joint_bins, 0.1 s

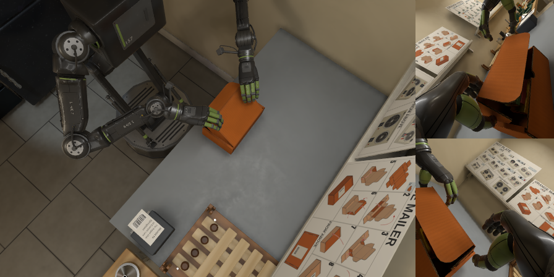R joints 44 43 -63 124 7 -46 48, 489 -40 980, 52 26 -81, 63 52 57, 56, tips 15 12 124, 21 83 125, 4 83 125, -12 83 121, -28 85 109. L joints 41 62 -62 112 49 -16 1, 507 165 924, 48 -23 -85, -51 72 -48, 52, tips 15 -13 125, 21 -80 125, 4 -81 125, -13 -81 122, -27 -83 110. Torso joints 450. Base. Camera 721 -372 1982, -19 26 -95, 76 65 3

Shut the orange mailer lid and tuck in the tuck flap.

135 108 128 125 135 89 134 151 128 128 128 128 128 128 128 128 128 128 128 128 128 128 128 136 128 122 127 139 123 120 129 128 128 128 128 128 128 128 128 128 128 128 128 128 128 128 128 128 128 128
